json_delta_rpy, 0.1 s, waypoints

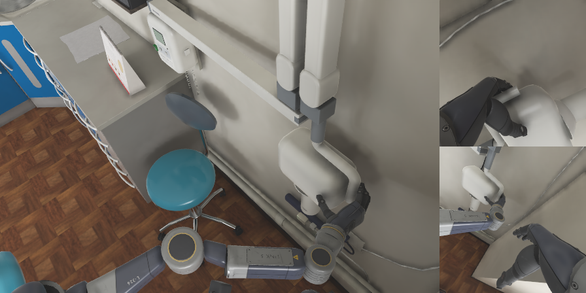R 461 -123 1288, 0 0 -100, 100 0 0, 96, tips 15 -12 123, 21 106 124, 4 106 125, -13 107 122, -28 104 102. L 796 50 1116, 53 81 -26, -84 55 0, 88, tips 15 3 124, 21 -103 125, 4 -96 125, -13 -96 121, -28 -100 104. Camera 345 -207 1979, 29 56 -78, 77 -62 -15

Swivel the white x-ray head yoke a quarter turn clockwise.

{"right": {"position": {"x": 0.0, "y": 1.7, "z": 0.2}, "rotation": {"roll": -0.1, "pitch": -0.1, "yaw": 0.1}}, "left": {"position": {"x": 0.2, "y": 6.5, "z": 0.0}, "rotation": {"roll": -0.3, "pitch": 0.0, "yaw": 0.5}, "grip": 0.76, "thumb": {"thumb_x": -0.1, "thumb_y": -15.3, "thumb_z": 1.8}, "index": {"index_x": 0.0, "index_y": 8.2, "index_z": 1.8}, "middle": {"middle_x": 0.0, "middle_y": -0.5, "middle_z": -0.1}, "ring": {"ring_x": 0.1, "ring_y": -0.2, "ring_z": 0.2}, "little": {"little_x": 0.0, "little_y": -0.3, "little_z": 0.3}}}
